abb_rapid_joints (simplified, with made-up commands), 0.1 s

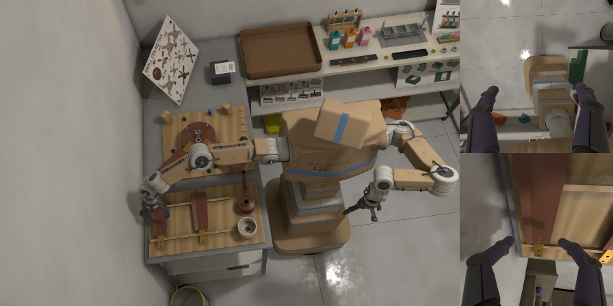R joints 2 107 -56 45 -30 52 -17, 170 -829 93, 27 -9 -96, 2 100 -9, 75, tips 0 -46 146, 0 45 147. L joints 115 10 -88 120 -84 23 -68, 282 92 153, 0 0 -100, 0 -100 0, 126, tips 0 75 146, 0 -74 147. Torso joints 456. Base. Camera 739 -439 1754, -46 -1 -89, 11 99 -7
T_ROB_R: MoveAbsJ [2.2,106.9,-56.2,45.2,-30.1,52.4,-16.7], v10, fine, tool0;
T_ROB_R: g_MoveTo 74.9;
T_ROB_R: Set_thumb [0.0,-46.1,146.4];
T_ROB_R: Set_index [0.0,45.4,146.9];
T_ROB_L: MoveAbsJ [114.8,9.6,-87.7,119.7,-83.6,22.5,-68.2], v10, fine, tool0;
T_ROB_L: g_MoveTo 126.1;
T_ROB_L: Set_thumb [0.0,74.6,146.0];
T_ROB_L: Set_index [0.0,-74.1,146.5];
Set_torso [455.9];
Set_base [0.0,0.0,0.0];

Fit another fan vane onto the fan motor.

T_ROB_R: MoveAbsJ [0.9,104.0,-55.6,43.8,-28.7,51.0,-16.6], v150, fine, tool0;
T_ROB_R: g_MoveTo 75.2;
T_ROB_R: Set_thumb [0.0,-46.3,146.4];
T_ROB_R: Set_index [0.0,45.8,146.9];
Set_base [0.2,-0.1,0.0];
